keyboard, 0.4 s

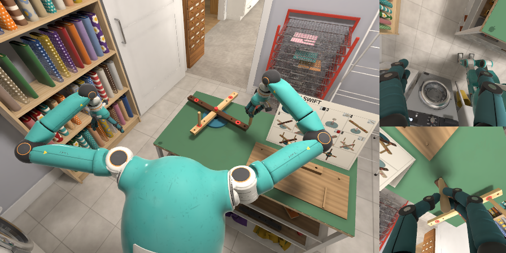R 286 738 720, -11 99 12, -94 -6 -33, 5, tips 0 -12 144, 12 8 146, -12 11 146. L -452 745 656, 0 100 0, 98 0 -20, 126, tips 0 75 145, 12 -74 147, -12 -74 147. Base. Camera 955, -4 75 66, 100 5 0

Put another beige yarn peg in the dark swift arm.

R> a35 f20 w59 x5
